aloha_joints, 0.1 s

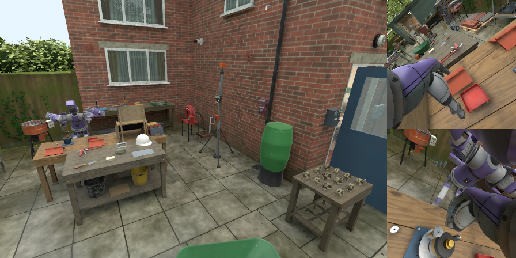R joints 151 29 -117 78 146 -107 -127, 468 -147 1014, 0 0 -100, -99 15 0, 18, tips 14 30 124, 23 62 125, 6 65 126, -10 43 56. L joints 134 64 -65 114 81 -96 48, 499 253 1097, 0 0 -100, -100 0 0, 72, tips 15 12 123, 15 -106 124, 6 -44 74, -10 -40 66. Torso joints 335. Base. Camera 4046 599 2097, -86 39 -34, 41 91 1
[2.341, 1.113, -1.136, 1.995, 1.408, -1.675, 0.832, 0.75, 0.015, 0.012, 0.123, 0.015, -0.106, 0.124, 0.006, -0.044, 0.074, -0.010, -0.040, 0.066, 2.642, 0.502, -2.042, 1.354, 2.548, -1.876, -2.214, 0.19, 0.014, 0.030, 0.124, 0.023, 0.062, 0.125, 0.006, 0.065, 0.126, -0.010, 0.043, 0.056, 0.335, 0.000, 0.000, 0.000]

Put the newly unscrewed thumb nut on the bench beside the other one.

[2.342, 1.112, -1.135, 1.995, 1.408, -1.677, 0.832, 0.75, 0.015, 0.012, 0.123, 0.016, -0.106, 0.124, 0.006, -0.044, 0.074, -0.010, -0.040, 0.066, 2.634, 0.748, -1.964, 1.492, 2.550, -1.751, -1.847, 0.03, 0.015, 0.045, 0.120, 0.022, 0.056, 0.123, 0.006, 0.056, 0.122, -0.010, 0.043, 0.056, 0.335, 0.000, 0.000, 0.000]
